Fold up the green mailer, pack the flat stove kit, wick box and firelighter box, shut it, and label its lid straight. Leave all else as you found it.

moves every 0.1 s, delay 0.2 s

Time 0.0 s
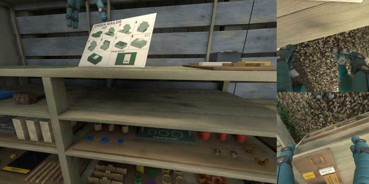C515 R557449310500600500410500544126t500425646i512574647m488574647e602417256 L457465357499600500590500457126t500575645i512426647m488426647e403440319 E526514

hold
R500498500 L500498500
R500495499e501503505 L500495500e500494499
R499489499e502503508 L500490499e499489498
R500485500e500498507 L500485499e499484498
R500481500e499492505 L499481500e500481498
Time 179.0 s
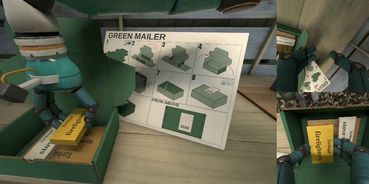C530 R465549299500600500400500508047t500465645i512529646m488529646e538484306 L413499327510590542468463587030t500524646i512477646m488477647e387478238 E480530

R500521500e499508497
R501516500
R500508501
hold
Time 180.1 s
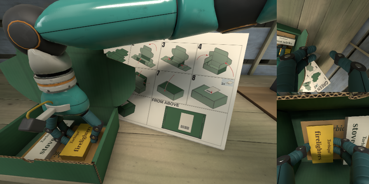C530 R465562299500600500400500508049t500463645i512529646m488530646e538491304 L413499327510590542468463587030t500524646i512477646m488477647e388478238 E480530

Rt500497500i500504500m500504500
Rt500493500i500510500m500509500
Rt500495500
Rt500499500i500506500
hold
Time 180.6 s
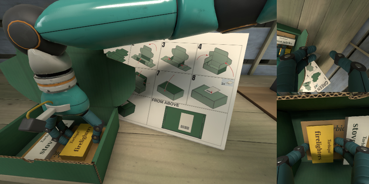C530 R465562299500600500400500508062t500457645i512537646m488537646e538491304 L413499327510590542468463587030t500524646i512477646m488477647e388478238 E480530

R500498500
R500488500
R500475500
R500466500
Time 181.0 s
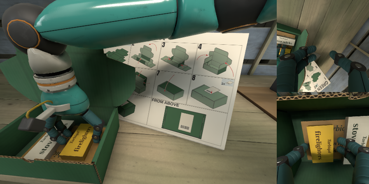C530 R465561299500600500400500508066t500457645i512540646m488540646e538490304 L413499327510590542468463587030t500524646i512477646m488477647e388478238 E480530

R502463499
R505466499
R508472500
R505484500
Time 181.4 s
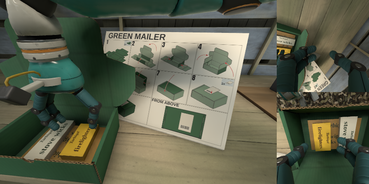C530 R465546299500600501400500508066t500457645i512541646m488540646e539484306 L413499327510590542468462587030t500524646i512477646m488477647e388478238 E480530

R502495500
hold
hold
hold
B499502498
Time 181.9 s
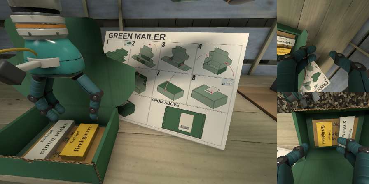C530 R467541299500600500400500508066t500457645i512541646m488540646e541480307 L413499327510590542468463587030t500524646i512477646m488477647e388478238 E480530

B498506495
B496511491
B495515487
B494519484
B492523480
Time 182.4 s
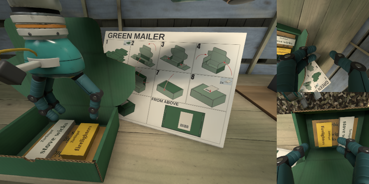C531 R467541299500600500400500508066t500457645i512541646m488540646e541480307 L413499327510590542468463587030t500524646i512477646m488477647e387477237 E480530

B491527477
B490530475
B490532473
B489534471
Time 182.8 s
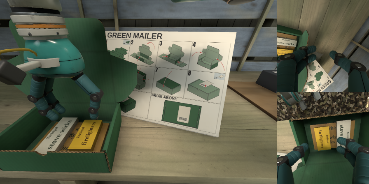C530 R467541299500600500400500508066t500457645i512541646m488540646e541480307 L413499327510590542468463587030t500524646i512477646m488477647e387478237 E480530

B488536469
B488538467
B488539467
B487539467
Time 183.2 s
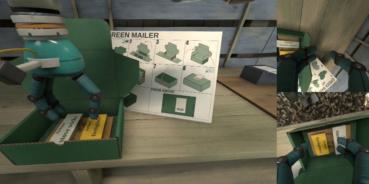C530 R467541299500600500400500508066t500457645i512541646m488540646e541480307 L413499327510590542468463587030t500524646i512477646m488477647e387477237 E480530

B487539467
B488538467
B489537469
B489535471
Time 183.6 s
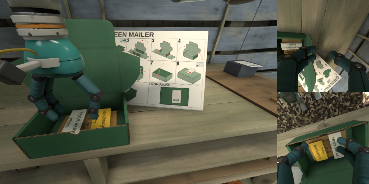C530 R467541299500600500400500508066t500457645i512541646m488540646e541480307 L413499327510590542468463587030t500524646i512477646m488477647e388478238 E480530

B489532472
B490529474
B491527477
B492523480
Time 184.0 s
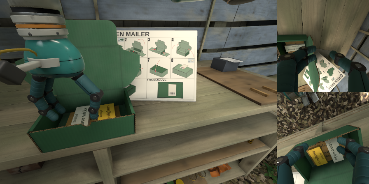C530 R467541299500600500400500508066t500457645i512541646m488540646e541480307 L413499327510590542468463587030t500524646i512477646m488477647e388478238 E480530

B494519483
B495515487
B496511491
B497507494
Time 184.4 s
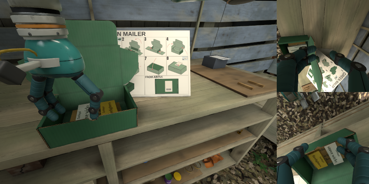C530 R467541299500600501400500508066t500457645i512541646m488540646e541480307 L413499327510590542468463587030t500524646i512477646m488477647e388478238 E480530

hold
hold
hold
R508494510502492503500t500505500i500495500m500495500 L516500507
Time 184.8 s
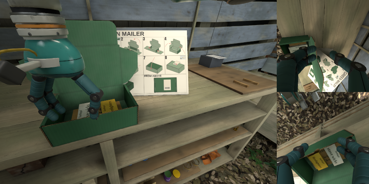C530 R467541299500600501400500508066t500457645i512541646m488540646e541480307 L413499327510590543468462587030t500524646i512477646m488477647e388478238 E480530

R516488519504483505500t500512500i500488500m500488500 L531500513501500500500
R523484526505477507500t500512500i500488500m500488500 L542500518
R526484528505474508500t500504500i500498500m500498500 L545500519
R526483529506473508500t500507498i500495499m500495499 L545500518
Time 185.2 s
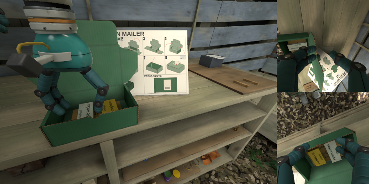C530 R470538303496600503400496496056t500462645i512536646m488536646e547479309 L420499330510590543468462587030t500524646i512477646m488477647e391478241 E480530

R524483529506473508500t500503500i500497500m500497500 L543500516
R524484528506473508500t500504500i500496500m500496500 L539500514
R525484529506473508500t500504500i500497500m500497500 L533500512
R525483529506472508500t500514496i500489498m500489498 L519500507
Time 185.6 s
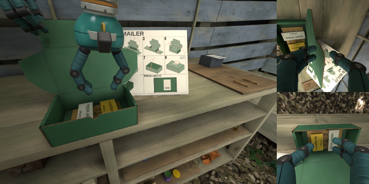C530 R481531315482598507411487457040t500471645i512529646m488529646e565475311 L439499337510590543468462587030t500524646i512477646m488477647e401477252 E480530

R524483529506472508500t500503500i500498500m500498500 L506500502
R524483529506473508500t500496502i500501501m500502501
R524484530506473508500
R522485532506473509500t500496501 L500500500
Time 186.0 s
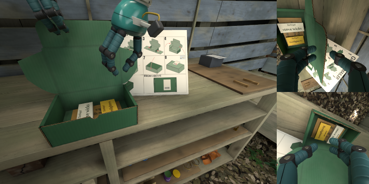C530 R491524327468595505437483424024t500480643i512522645m488522645e582473309 L448499341510590543468462587030t500524646i512477646m488477647e407476256 E480530

R519487533506472509500i500501500m500501500e511499496
R514490533506472508500
R509492534507472508500
R505495534507472508500
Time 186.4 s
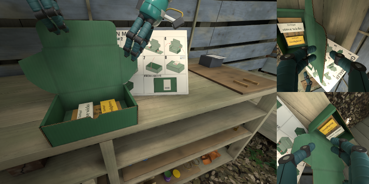C530 R500518341456590497474484405035t500473646i512525647m488526647e591473307 L448499341510590543468462587030t500524646i512477646m488477647e407476256 E480530

R503496534507473508500
R501497530506477507500
R501498524505481506500
R501499514503489503500
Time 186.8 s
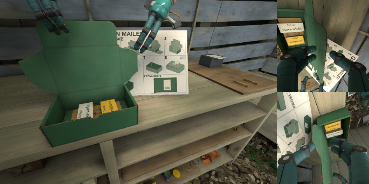C530 R503515355448584485515492402035t500473646i512526647m488526647e583475309 L448499341510590543468462587030t500524646i512477646m488477647e407476256 E480530

hold
R500500501501500500500
hold
Lt500495500i500504500m500504500
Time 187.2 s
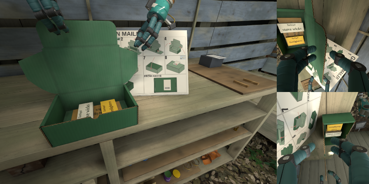C530 R503514361447582479533497406035t500473646i512526647m488526647e573474311 L447499341510590543468462587030t500524646i512477646m488477647e407476256 E480530

Lm500505500
Lt500494500i500504500m500505500
Lt500494500i500504500m500505500
Lt500495500i500504500m500505500
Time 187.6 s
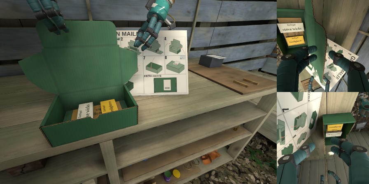C530 R503514361447582479533498406035t500473646i512526647m488526647e574475310 L447499341510590543468462587024t500521646i512480646m488480647e407476256 E480530

Lt500494500i500504500m500505500
Lt500495500i500504500m500505500
Lt500495500i500504500m500505500
Lt500495500i500504500m500505500
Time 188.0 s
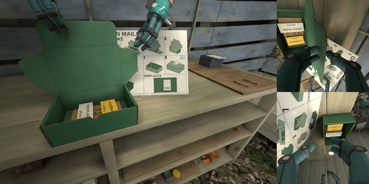C530 R503514361447582479533498406035t500473646i512526647m488526647e574475310 L447499341510590543468462587012t500514646i512484646m488486647e407476256 E480530

Lt500495500i500504500m500505500
Lt500495500i500505500m500505500
Lt500496498i500502499m500503499
Lt500489494i500507497m500508496
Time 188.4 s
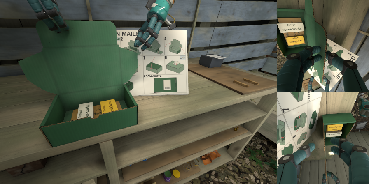C530 R503514361447582479533498406035t500473646i512526647m488526647e574475311 L447499341510590543468462587002t500509646i512488647m488491647e407476256 E480530

Lt500482490i500512494m500513493
L500500500501500501500t500481490i500514494m500515493
L501500498504500502500i500514494m500515493
L501500496508500503500t500482490
L502501493512500504500
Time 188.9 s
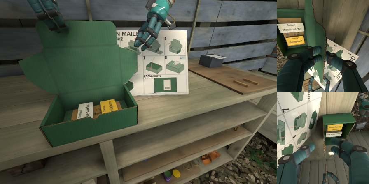C530 R503514361447582479533498406035t500473646i512526647m488526647e574475310 L448499340509589544468461586000t500507645i512489646m488492646e407476256 E480530

L503502491515500505500
L504503489518500506500
L504504489520500507500
L504506489521500508500
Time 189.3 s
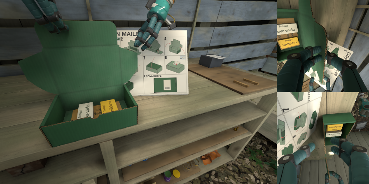C530 R503514361447582479533498406035t500473646i512526647m488526647e574475311 L449499338504580560472443577000t500507645i512489646m488492646e402480252 E480530

L504507489522500508500
L504508489522500508500
L503508490521500508500
L503509491520500508500
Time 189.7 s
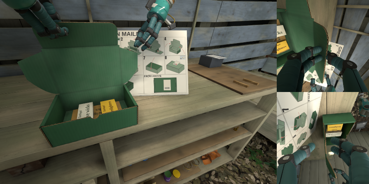C530 R503514361447582479533498406035t500473646i512526647m488526647e574475311 L450501333496558581479420556000t500508646i512489646m488492646e396488245 E480530

L503510492520500507500
L502510492520500507500e501532482
R500500500 L502511493520500508500
L502511494520500508500
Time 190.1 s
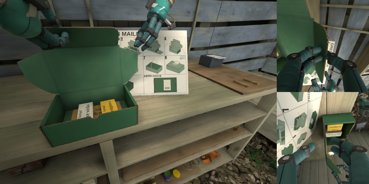C530 R503514361447582479533498406035t500473646i512526647m488526647e574475311 L452504329491532594489406531000t500508646i512490646m488492646e394498238 E480530

L502512494520500507500
L501513494521500508500
L501514494520500508500
L502515495513500505500
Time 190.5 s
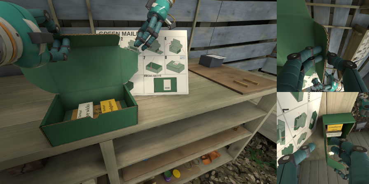C530 R503514361447582480533498406035t500473646i512526647m488526647e574475311 L453507326490503599499400503000t500508646i512490646m488492646e396510230 E480530

L501516495
L501517497
L500517499t500480489i500511495m500513494
L499516500
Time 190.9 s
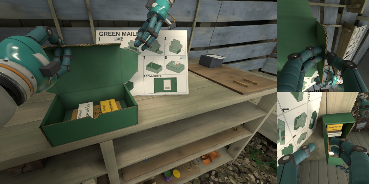C530 R503514361447582480533498406035t500473646i512526647m488526647e574475311 L454512323491487599505401488000t500507645i512491645m488493646e398518224 E480530

L499513501
L499509501500499500500
hold
Lt500483491m500516493
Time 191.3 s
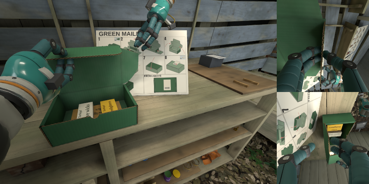C530 R503514361447582479533498406035t500473646i512526647m488526647e574475311 L454517323490487599505401487000t500506645i512492645m488492647e399521222 E480530

hold
Lt500487494i500508497m500512495
Lt500495498i500503499m500504498
L499502502t500501500i500499500m500499500
Lt500502500i500498500m500498500
Lt500502500i500496500m500497500
Lt500502499i500495500m500495500
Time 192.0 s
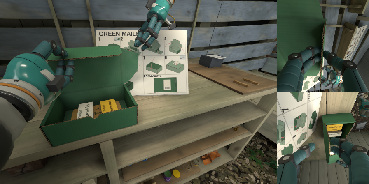C530 R503514361447582479533498406035t500473646i512526647m488526647e574475311 L455517322490486599505401487000t500508645i512491646m488491647e399521222 E480530

Lt500512499i500487501m500488500
Lt500518499i500485501m500486500
Lt500517499i500489501
Lt500511498i500495500
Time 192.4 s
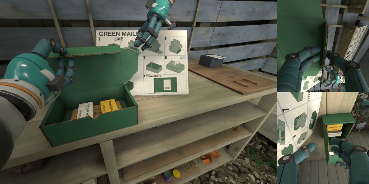C530 R503514361447582480533498406035t500473646i512526647m488526647e574475311 L454517323490486599505401487014t500516646i512485646m488485647e400521222 E480530

hold
hold
L497499500499500500500t500498500
L484492497493500498500t500495501
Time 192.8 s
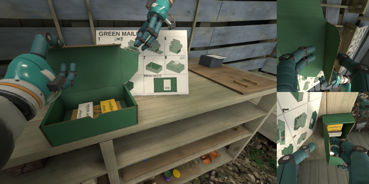C530 R503514361447582480533498406035t500473646i512526647m488526647e574475311 L454518323490487599505401487043t500535644i512475647m488475647e400521222 E480530

L470484494487500495500t500494501e470469493
L464481494481500493500t500494501
L464482495476500491500t500495500
L467484496473500491500t500496500
